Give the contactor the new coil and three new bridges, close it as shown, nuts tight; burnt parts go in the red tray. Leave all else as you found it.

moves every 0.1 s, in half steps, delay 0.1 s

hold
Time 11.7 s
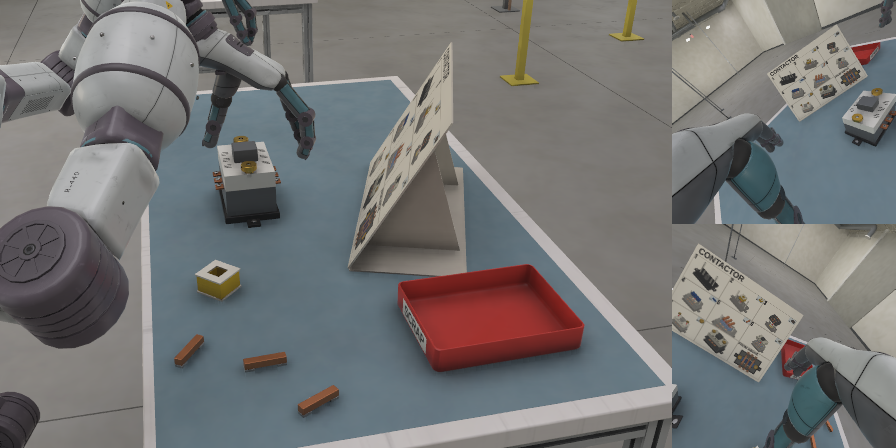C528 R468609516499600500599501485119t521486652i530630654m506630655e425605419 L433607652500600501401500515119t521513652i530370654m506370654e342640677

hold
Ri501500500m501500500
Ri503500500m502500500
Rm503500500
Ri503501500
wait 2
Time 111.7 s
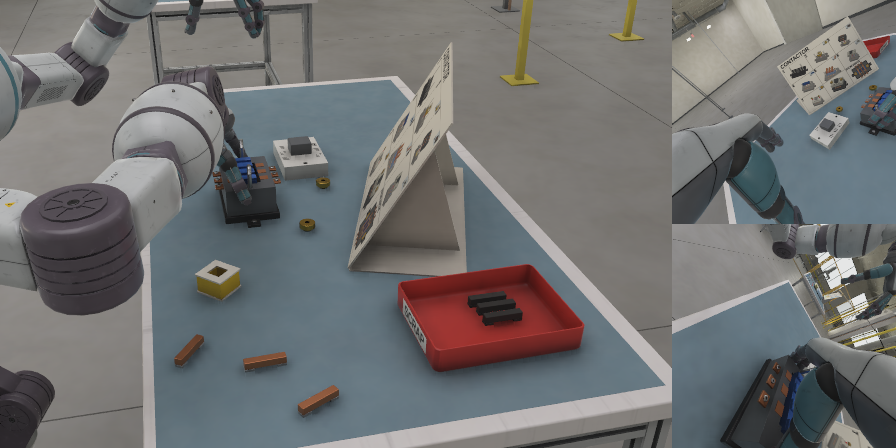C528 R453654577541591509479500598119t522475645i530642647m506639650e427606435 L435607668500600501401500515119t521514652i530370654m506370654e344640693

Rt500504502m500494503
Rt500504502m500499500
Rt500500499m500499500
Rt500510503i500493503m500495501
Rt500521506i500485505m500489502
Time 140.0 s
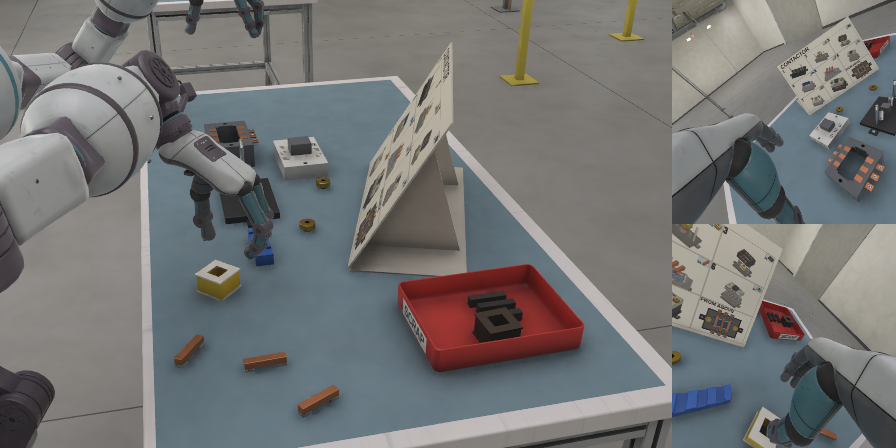C528 R456642504502600501587499452064t521515653i530600655m506600654e408584403 L435607668500600501401500515119t521514652i530370654m506370654e345640693

R476518509
R491526505500502503500
R500520500
hold
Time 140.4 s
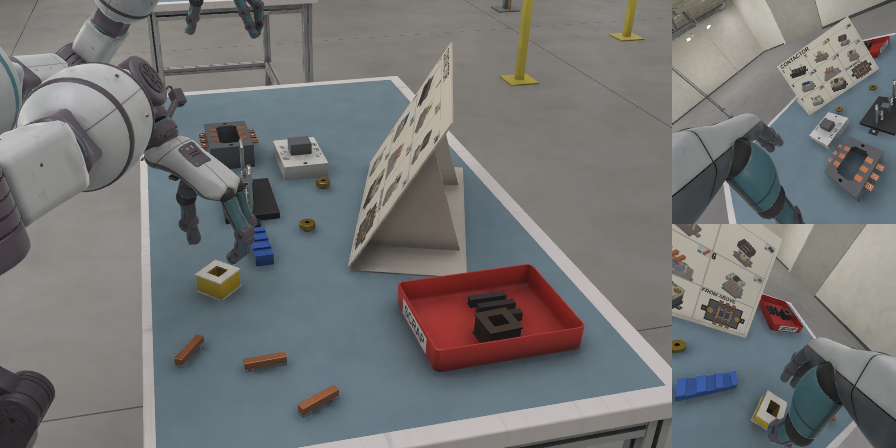C528 R452646505500600500586500449064t521515653i530600655m506600654e409580406 L435607668500600501401500515119t521514652i530370654m506370654e345640693

hold
hold
hold
hold
R500516500
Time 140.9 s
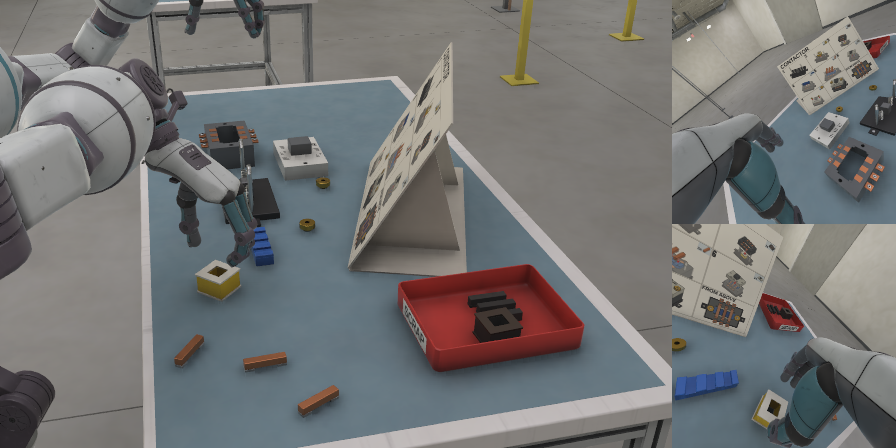C528 R452646505500600500586500449064t521515653i530600655m506600654e409581406 L435607668500600501401500515119t521514652i530370654m506370654e345640693

R498530501500502500500
R498544501
R498548501500502500500e509524505
R500544500e507518502
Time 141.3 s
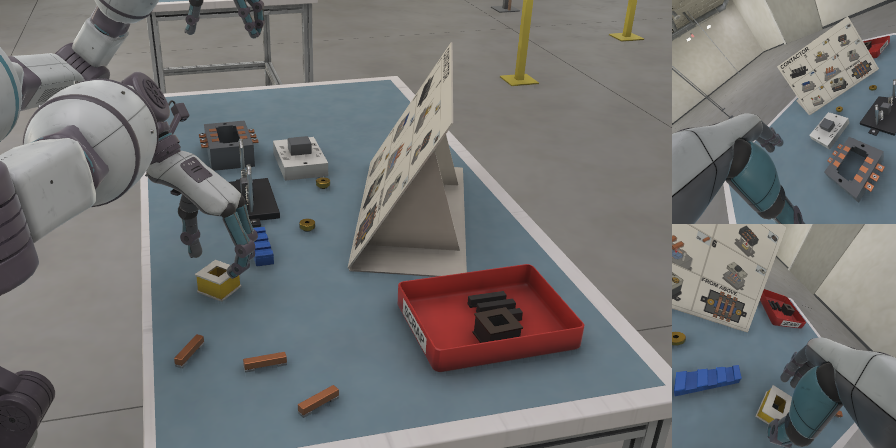C528 R451652505500600500585500448064t521515653i530600655m506600654e410584406 L435607668500600501401500515119t521514652i530370654m506370654e345640693

R500534500500502500500
R499520498
hold
hold
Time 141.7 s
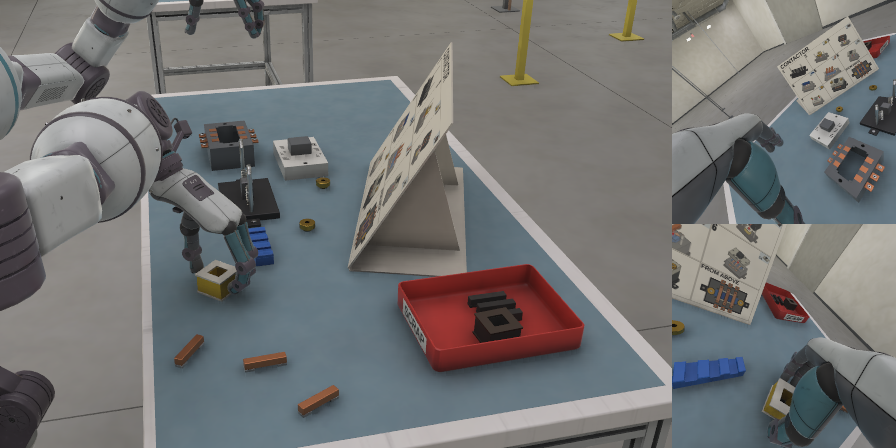C528 R451659505500600500585500447064t521515653i530600655m506600654e411587407 L435607668500600501401500515119t521514652i530370654m506370654e345640693

hold
Rt500504500i500496500m500496500
Rt500505500i500495500m500495500
Ri500495500m500495500
Rt500504500i500494500m500495500
Rt500504500i500494500m500495500
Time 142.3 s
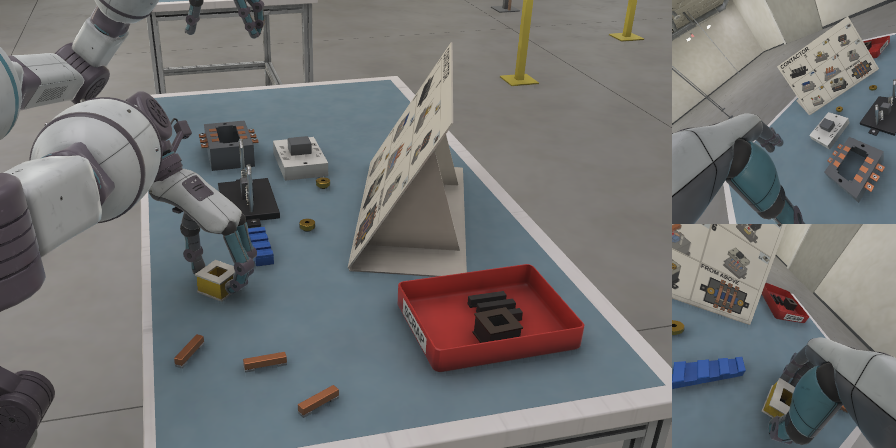C528 R451658505500600500585500447055t521519653i530595655m506595654e411588407 L435607668500600501401500515119t521514652i530370654m506370654e345640693

Rt500504500i500493500m500495500
Rt500504500i500498500m500495500
Rt500505500m500495500
Rt500500499m500499500
Rt500506499i500493499m500498499
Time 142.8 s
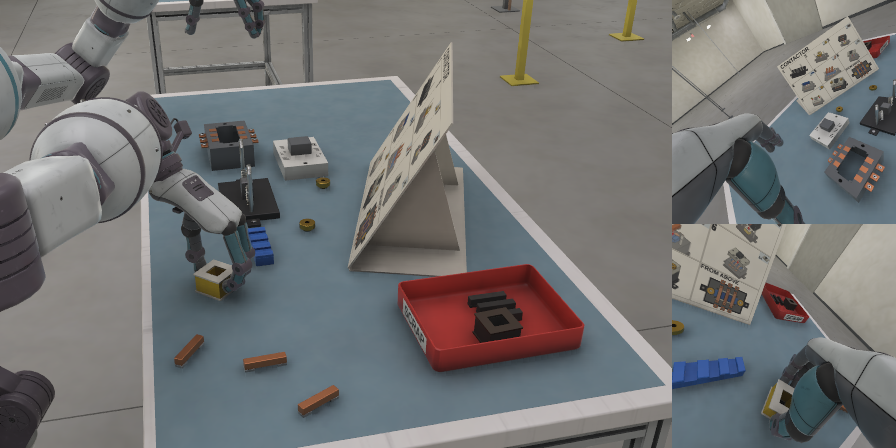C528 R451658505500600500585500447045t521524654i530590655m506589655e411588407 L435607668500600501401500515119t521514652i530370654m506370654e345640693

Rt501512498i500488498m500496499
Rt501518497i500486497m500494498
R500494500
R500482500t501519496i500487497m500494498
R500466503
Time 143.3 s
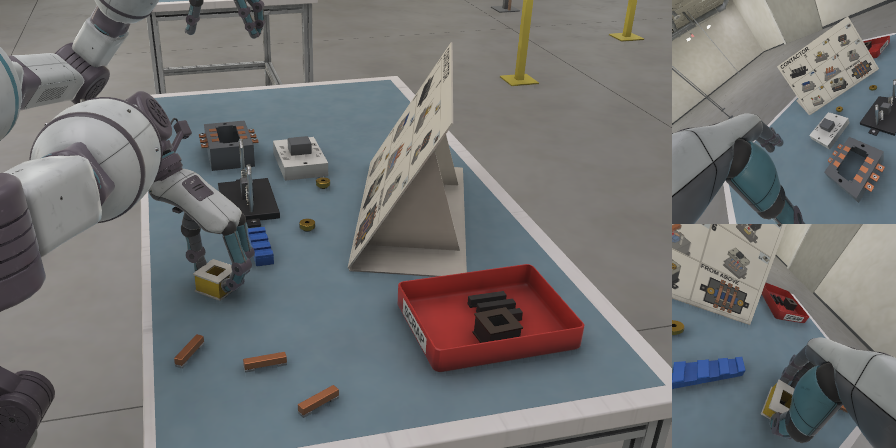C528 R451658505500600500585500447042t521525653i530587655m506588654e411588407 L435607668500600501401500515119t521514652i530370654m506370654e345640693

R501448507500498500500
R501442520500494500500t502518497e499464511
R502446537500488500500e506466523
R503452560500482500500e516470538
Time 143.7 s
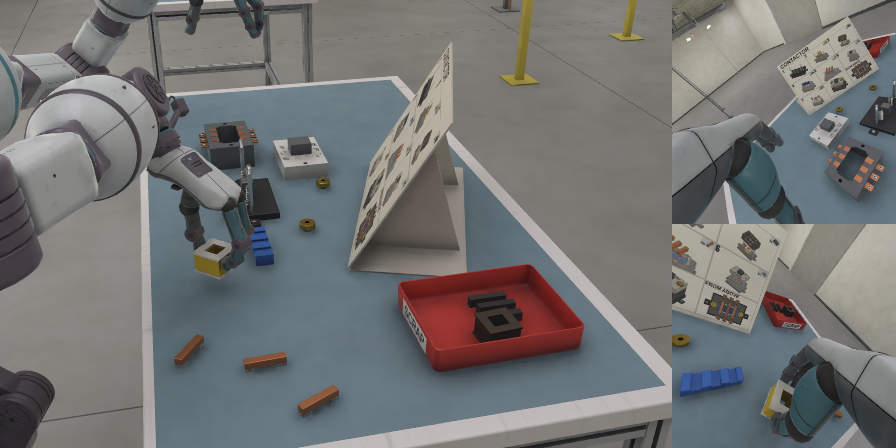C528 R451648508500600500586500449042t521525653i530587655m506588654e411583408 L435607668500600501401500515119t521514652i530370654m506370654e345640693

R506450581500476500500e524470550
R507444596500470500500e526466562
R507440601500468500500e524464563
R505444605500468500500e525470568
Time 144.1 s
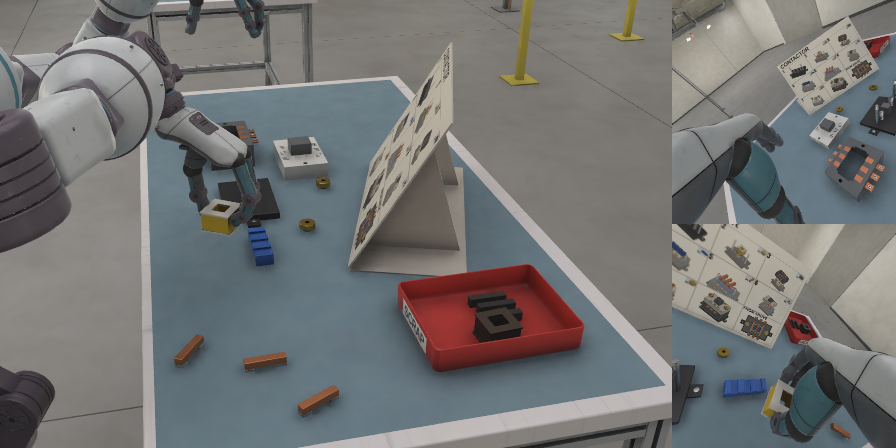C528 R453638525500600500594500466042t521525653i530587655m506588654e415577418 L435607668500600501401500515119t521514652i530370654m506370654e345640693

R506448607502466499500e525478570
R507460611502466499500e525484570
R508474613502464499500e526494575
R508488616502464499500e526502572
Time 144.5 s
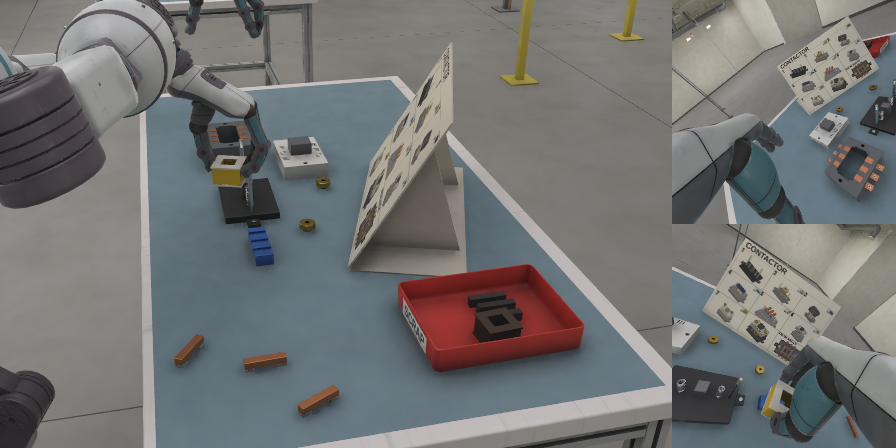C528 R454629547500600499599500488042t521525653i530587655m506588654e420571432 L435607668500600501401500515119t521514652i530370654m506370654e345640693

R508496616503464500500e525506576
R506500607503468500500
R506502591502472499500
R504514570502478499500
